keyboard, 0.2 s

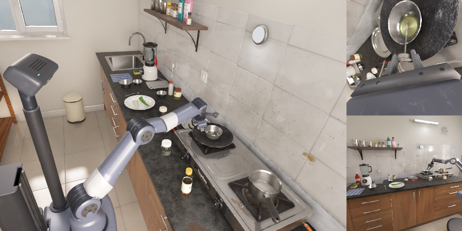R 220 720 1067, 23 85 47, 22 42 -88, 37. Base. Camera 931, 4 53 85, 100 -8 0

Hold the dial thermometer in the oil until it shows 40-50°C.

> x10
